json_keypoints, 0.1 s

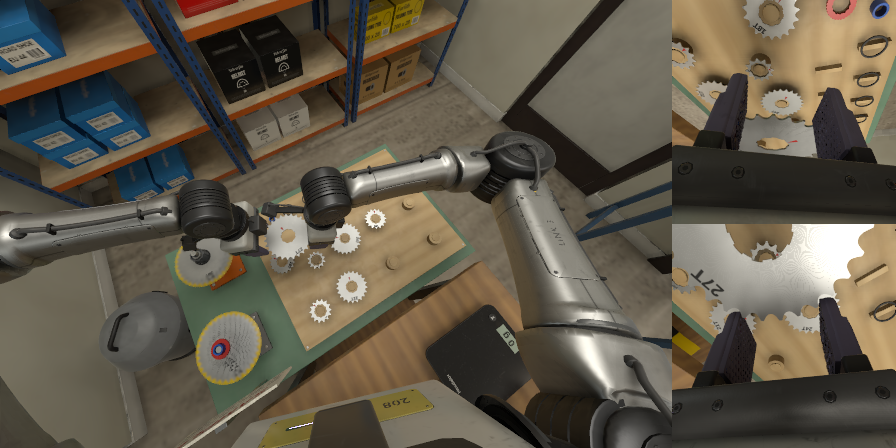R 393 0 192, 1 16 -99, 100 -7 0, 54. L 402 136 191, -1 -17 -99, 100 -7 0, 56. Base. Camera 215 -11 692, 35 -7 -93, -19 -98 0
{"right": {"points": [391.4, -19.3, 309.9, 355.8, 2.6, 191.5, 429.7, -2.6, 191.5]}, "left": {"points": [403.2, 155.6, 309.7, 439.9, 132.9, 191.5, 364.5, 138.3, 191.3]}, "base": [0.0, 0.0, 0.000]}

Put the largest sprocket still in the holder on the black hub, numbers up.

{"right": {"points": [391.7, 3.9, 309.8, 356.8, 27.1, 191.5, 429.9, 21.4, 191.5]}, "left": {"points": [404.9, 173.7, 309.5, 440.7, 149.8, 191.5, 366.4, 155.7, 191.3]}, "base": [0.0, -0.1, 0.000]}
